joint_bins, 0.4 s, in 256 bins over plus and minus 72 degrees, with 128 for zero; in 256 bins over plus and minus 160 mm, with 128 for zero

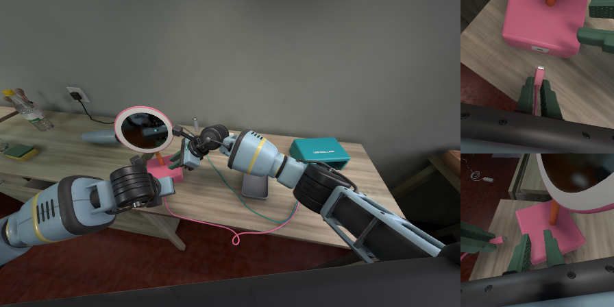R joints 85 2 -66 69 -98 51 -45, 557 171 103, 8 79 -61, 99 1 15, 22. L joints 75 45 -67 127 -141 95 82, 463 197 63, 43 6 -90, 19 -98 3, 12. Torso joints 427. Base. Head -5 47. Camera 183 -7 535, 68 -6 -73, -9 -100 0

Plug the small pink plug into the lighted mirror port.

129 113 131 99 138 127 96 51 126 127 126 124 123 126 128 0 128 128 128 128 128 128
